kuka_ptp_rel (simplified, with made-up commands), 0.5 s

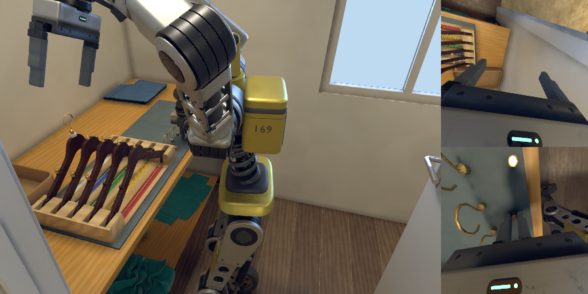R joints 49 90 -92 122 65 -55 -39, 253 -387 409, 0 0 -100, -98 20 0, 13. L joints 4 142 39 100 129 -110 22, 302 305 957, 19 35 -92, 12 92 37, 110. Torso joints 469. Base. Camera -26 798 1166, 8 -83 -56, -99 -10 0

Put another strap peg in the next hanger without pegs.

R: PTP_REL {A1 7.39, A2 -2.81, A3 10.19, A4 8.47, A5 7.88, A6 -17.30, A7 5.95}
R: GRIP(0.0)
L: PTP_REL {A1 -0.11, A2 0.07, A3 0.01, A4 -0.09, A5 -0.01, A6 0.03, A7 -0.03}
